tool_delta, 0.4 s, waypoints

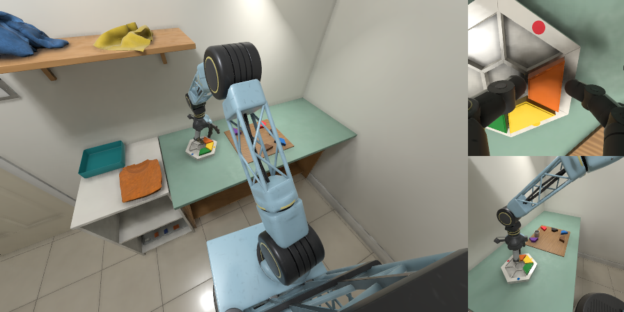R -186 691 756, 4 100 3, 57 -5 82, 46, tips 0 -36 175, 30 96 176, 0 33 178, -30 96 176. Camera 741, 0 75 66, 100 0 0

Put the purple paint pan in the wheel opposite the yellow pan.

R486525469501501501508t500497501i500527483m500503500r500527483
